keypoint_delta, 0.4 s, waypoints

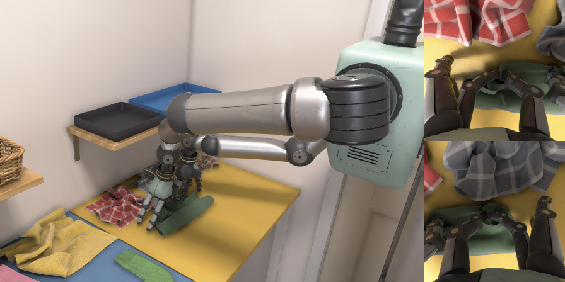R -51 727 1131, -10 99 6, 55 0 83, 0, tips 0 -20 145, 23 84 143, 0 -3 144, -23 78 145. L -117 728 1016, -10 99 8, 51 -2 86, 0, tips 0 21 144, 23 -78 145, 0 3 143, -23 -84 143. Base. Camera 1549, 3 41 91, 100 -8 0

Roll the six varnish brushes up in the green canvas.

R509476500499499500500499500t500522491i500505497m500477484r500501500 L501475493496501494501501502t500480491i500500500m500523483r500495497 B500500500
